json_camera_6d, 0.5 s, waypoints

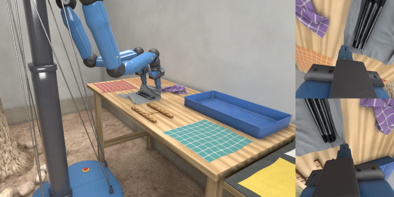R 72 -78 1443, 17 88 45, 78 -40 48, 2. L -24 -117 1567, 17 87 45, -78 40 -48, 2. Base. Camera 478, 1 -95 -32
{"right": {"position": [0.072, -0.078, 1.443], "rotation": [-0.598, -0.275, 0.753, 0.784, -0.397, 0.478], "gripper": 0.002}, "left": {"position": [-0.024, -0.117, 1.567], "rotation": [0.598, 0.275, -0.753, -0.783, 0.401, -0.475], "gripper": 0.002}, "base": [0.000, 0.000, 0.000]}

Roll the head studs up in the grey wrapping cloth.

{"right": {"position": [0.045, -0.073, 1.424], "rotation": [-0.598, -0.274, 0.753, 0.761, -0.488, 0.427], "gripper": 0.006}, "left": {"position": [-0.048, -0.112, 1.548], "rotation": [0.599, 0.273, -0.753, -0.759, 0.493, -0.425], "gripper": 0.005}, "base": [0.000, 0.000, 0.000]}
